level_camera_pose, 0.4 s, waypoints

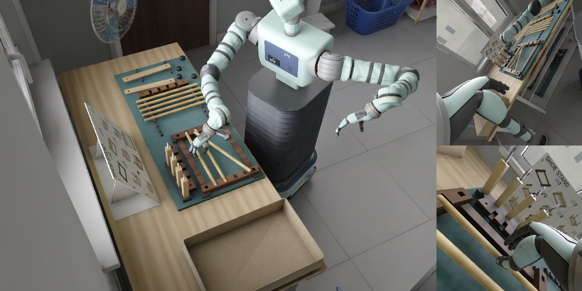R -56 1419 1151, 0 100 0, -90 0 -43, 24, tips 13 21 105, 18 58 105, 3 58 105. L 522 1208 1098, 0 100 0, 99 0 13, 81, tips 13 10 103, 18 -89 104, 3 -90 105. Base. Camera 1489, 1 76 64, 100 -1 0
R486855538500600500410500457024t500500500i500500500m500500500 L630802525500600500599500513081t500500500i500500500m500500500 B500500500

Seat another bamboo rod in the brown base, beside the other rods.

R486861538500600500410500457024i501500500
